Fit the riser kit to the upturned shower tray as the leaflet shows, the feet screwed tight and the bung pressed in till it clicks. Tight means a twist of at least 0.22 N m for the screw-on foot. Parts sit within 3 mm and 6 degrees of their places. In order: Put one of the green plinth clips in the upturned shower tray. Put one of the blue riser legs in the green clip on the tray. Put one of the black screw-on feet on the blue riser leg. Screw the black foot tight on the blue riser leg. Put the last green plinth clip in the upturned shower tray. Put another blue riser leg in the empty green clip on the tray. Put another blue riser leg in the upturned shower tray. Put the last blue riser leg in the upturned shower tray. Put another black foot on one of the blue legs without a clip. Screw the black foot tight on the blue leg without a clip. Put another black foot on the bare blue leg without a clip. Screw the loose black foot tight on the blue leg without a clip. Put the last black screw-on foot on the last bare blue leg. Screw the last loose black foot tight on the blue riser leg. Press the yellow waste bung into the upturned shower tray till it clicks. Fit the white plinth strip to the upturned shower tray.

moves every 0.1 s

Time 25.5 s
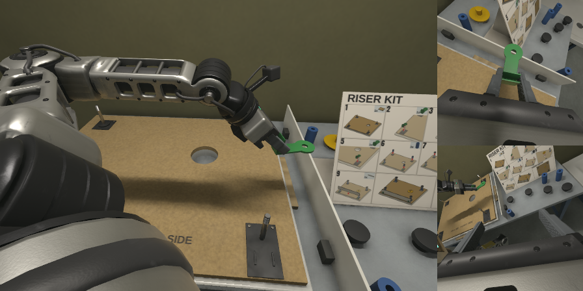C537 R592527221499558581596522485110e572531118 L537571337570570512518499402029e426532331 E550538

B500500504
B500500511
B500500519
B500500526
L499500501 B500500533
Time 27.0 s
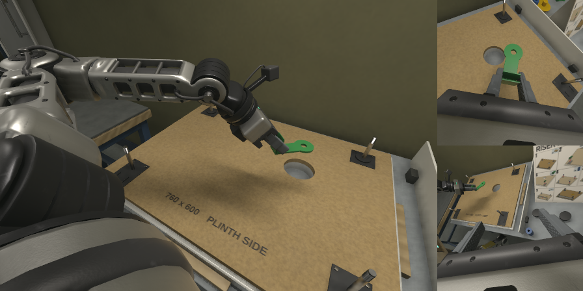C537 R592527221499558581596522485110e572531118 L536571337570570512518499402029e426532331 E550538

B500500582
B500500583
R500500501 B500500583
B500500582
R500500500 B500500580
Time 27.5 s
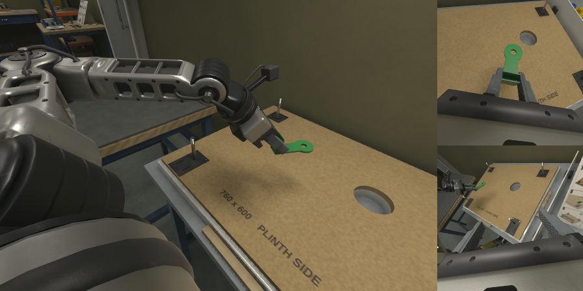C537 R592527222499558581596522485110e572531118 L536571337570570512518499402029e426532331 E550538

B500500578
B500500575
B500500571
B500500567
B500500562
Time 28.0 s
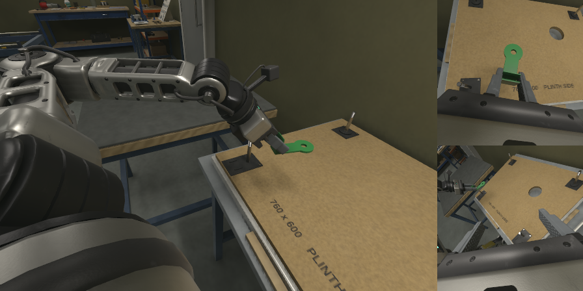C537 R592527221499558581596522485110e572531118 L536571337570570512518499402029e426532331 E550538

B500500557
R500500499 B500500551
B500500545
L501500500 B500500538
B500500531
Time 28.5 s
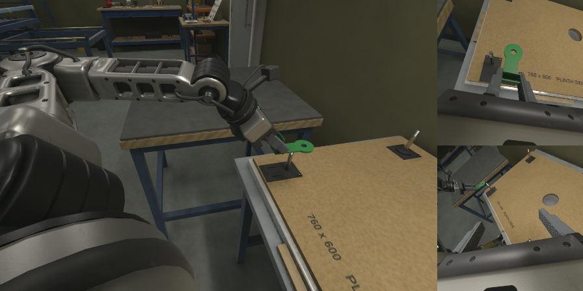C537 R592527221499558581596522485110e572531118 L536571337570570512518499402029e426532331 E550538

B500500524
B500500516
R500500499 L501500499 B500500508
hold
hold
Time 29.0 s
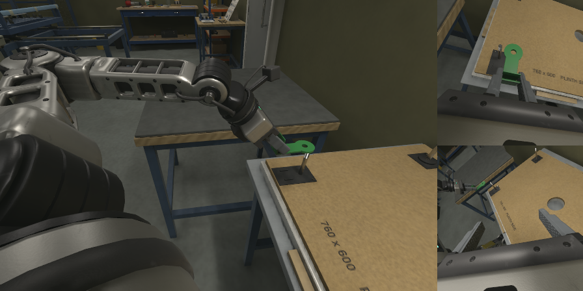C537 R592527221499558581596522485110e572531118 L537571337570570512518499402029e426532331 E550538

hold
hold
L502513487500502500500
L504524476501503500500
L503519481501502500500
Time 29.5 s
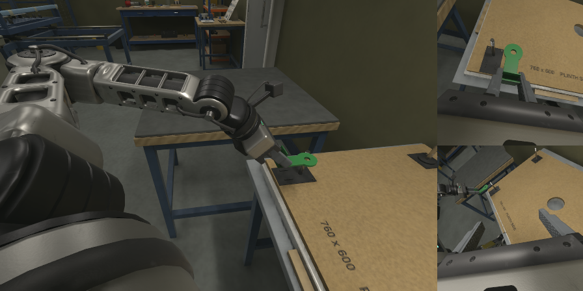C537 R592527221499558581596522485110e572531118 L538578331570570511515500401029e428532332 E550538

hold
hold
hold
hold
hold
L504500509
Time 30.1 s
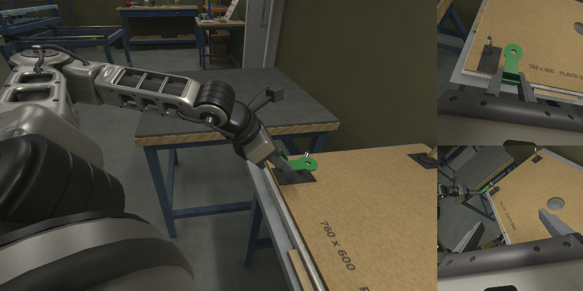C537 R592527221499558581596522485110e572531118 L538578330570570511515500401029e428532333 E550538

L509500520
L516501533499501501500
L519502541
L515506534500500501500
L508510521
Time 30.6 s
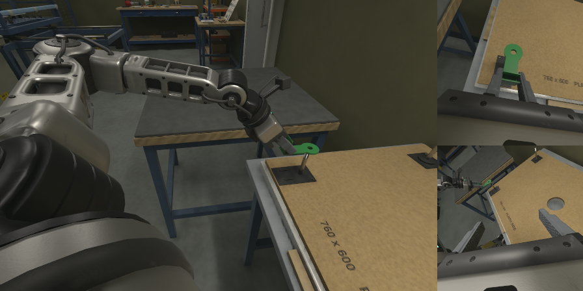C537 R592527221499558581596522485110e572531118 L546580347569572510514500401029e436529337 E550538

L503511509
L501510503
L500507500
L500505500
hold
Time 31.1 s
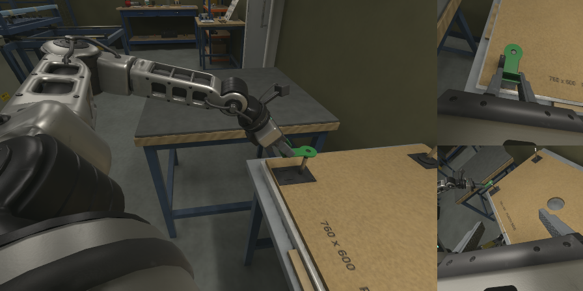C537 R592527221499558581596522485110e572531118 L546584349569572510514500401029e438529338 E550538

hold
hold
L500505499e501497500
L500511499
L500518500
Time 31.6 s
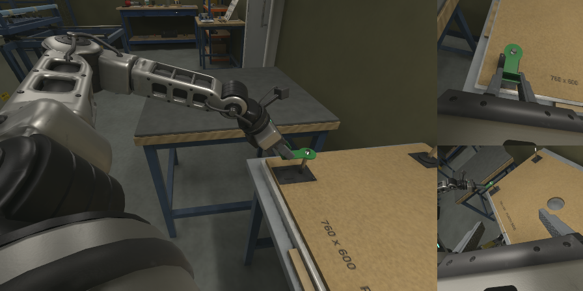C537 R592526221499558581596522485110e572531118 L546587349569572510514500401029e439528338 E550538

L499525501
L500528500e506510504
L500526500
L499521500
L500514500
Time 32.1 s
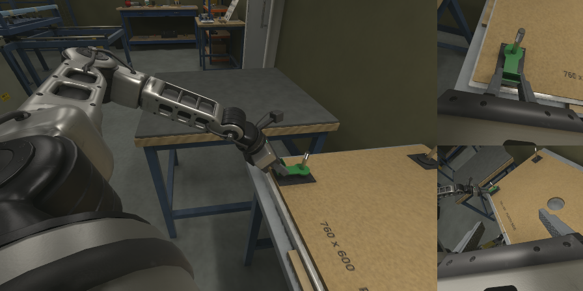C537 R592527221499558581596522485110e571531118 L546601349569572510514500401029e442533339 E550538

L500507500
hold
L500500500
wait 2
L500502500
L500504500
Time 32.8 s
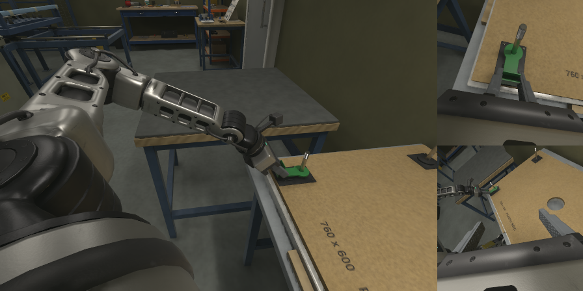C537 R592527221499558581596522485110e571531118 L546603349569572510514500401029e442534340 E550538

L501505500
L501505500
L500504500
hold
hold
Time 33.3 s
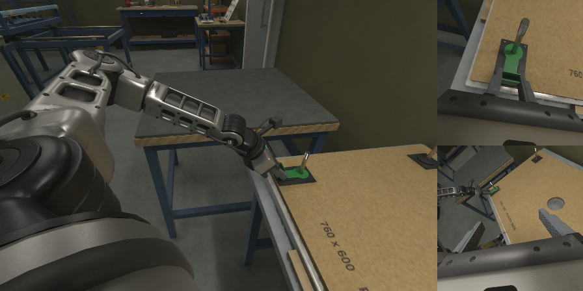C537 R592527221499558581596522485110e571531118 L546605349569572510515500401029e443535340 E550538

L500500500500499500517
hold
hold
hold
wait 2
L492491499500500500514
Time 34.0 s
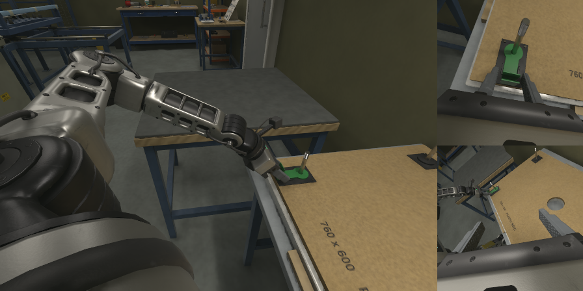C537 R592527221499558581596522485110e571531118 L546605349569572511515500401046e443535340 E550538

L483481498
L479470497
L479460496
L484452497
L489449498
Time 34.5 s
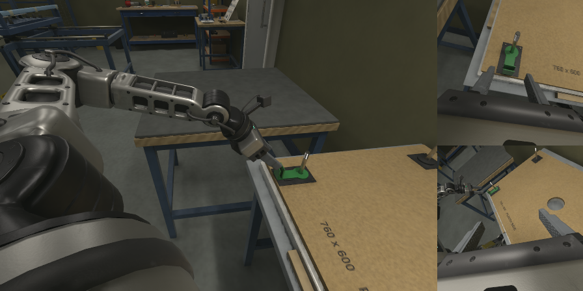C537 R592527221499558581596522485110e572531118 L537587347569571511516500401060e428534333 E550538

L495455499
L499465500
L500480500
hold
hold
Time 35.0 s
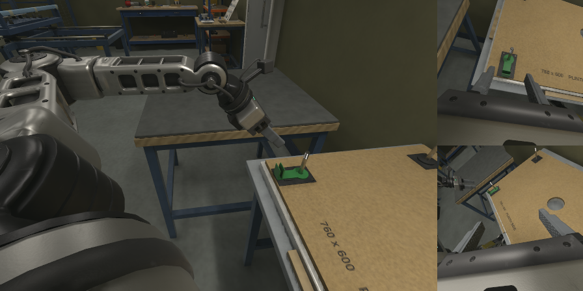C537 R592527221499558581596522485110e571531118 L535571347569572511515500401060e426533331 E550538

hold
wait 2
B500500497
B500500492
B500500486
B500500480
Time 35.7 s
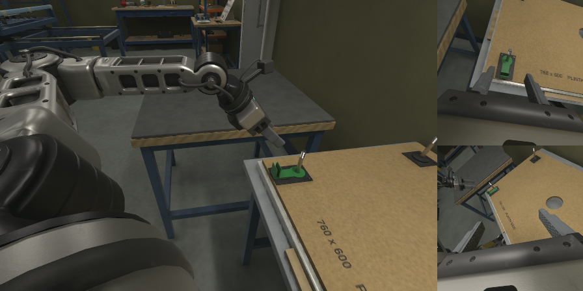C537 R592527221499558581596522485110e571531118 L535572347569572511515500401060e426533331 E550538

L501500500 B500500474
B500500469
R500500499 B500500464
B500500459
B500500454
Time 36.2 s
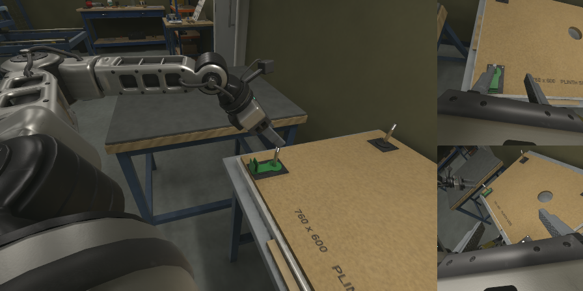C537 R592527221499558581596522485110e569531116 L535572347569572511515500401060e428533332 E550538

B500500449
L501499500 B500500444
B500500439
B500500436
B500500432
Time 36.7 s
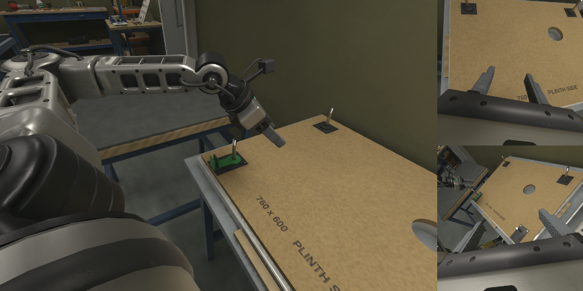C537 R592527221499558581596522485110e571531117 L536571347569572511515500401060e426533331 E550538

B500500429
B500500426
B500500423
R500500499 B500500421
B500500419
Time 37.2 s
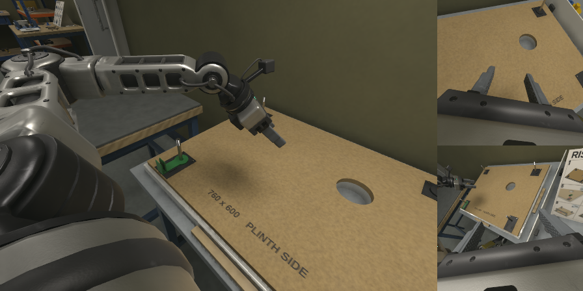C537 R592527221499558581596522485110e571531117 L536571347569572511515500401060e426533331 E550538

B500500417
B500500416
B500500415
B500500415
B500500415
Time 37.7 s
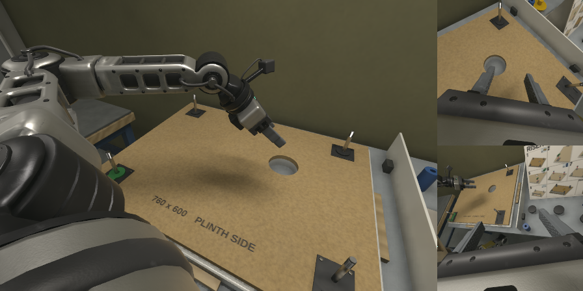C537 R592527220499558581596522485110e571531117 L536571347569572511515500401060e426533332 E550538

B500500415
B500500416
B500500417
L500500500 B500500419
B500500421
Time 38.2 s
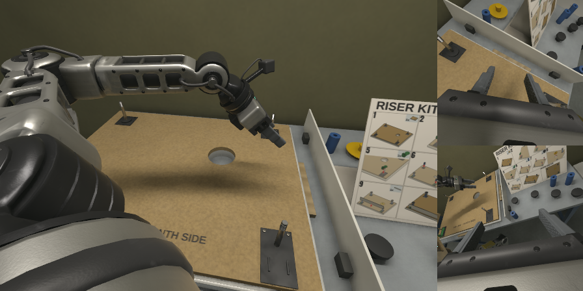C537 R592527220499558581596522485110e571531117 L536571347569572511515500401060e426533332 E550538

B500500423
B500500426
B500500429
B500500432
R500500501 B500500436
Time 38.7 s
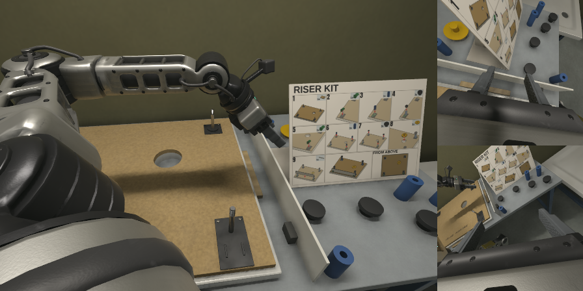C537 R592527220499558581596522485110e571531117 L536571347569572511515500401060e426533332 E550538

B500500440
B500500444
B500500449
L499500500 B500500454
B500500458
